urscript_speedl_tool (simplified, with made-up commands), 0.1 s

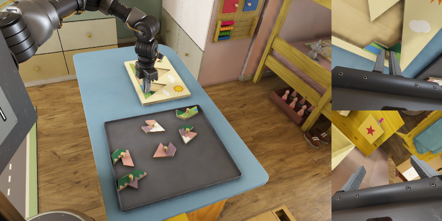R -97 349 -202, 0 100 0, 9 0 100, 110. L -42 695 850, 1 100 0, 58 0 -81, 12. Base. Camera 731, 5 70 72, 100 -6 0

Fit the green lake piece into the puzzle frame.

right: speedl(in_tool([0.000, 0.000, 0.000, 0.00, 0.00, 0.00]), a=5)
right: rq_move(0)
left: speedl(in_tool([0.000, 0.000, 0.000, 0.00, 0.00, 0.00]), a=5)
left: rq_move(182)
set_base([0.000, 0.000, 0.00])
